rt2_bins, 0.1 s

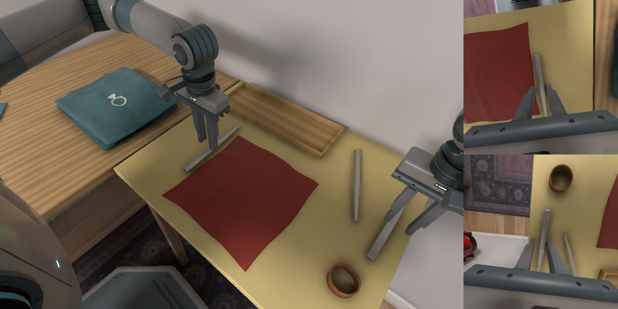R 627 -388 850, 0 0 -100, -1 100 0, 31. L 507 71 851, 0 1 -100, -7 100 1, 31. Base. Camera 224 -320 1343, 45 48 -76, 71 -71 -3

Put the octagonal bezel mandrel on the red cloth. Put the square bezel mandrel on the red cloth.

0 128 128 128 128 128 128 193 128 128 128 128 128 128 193 128 128 128
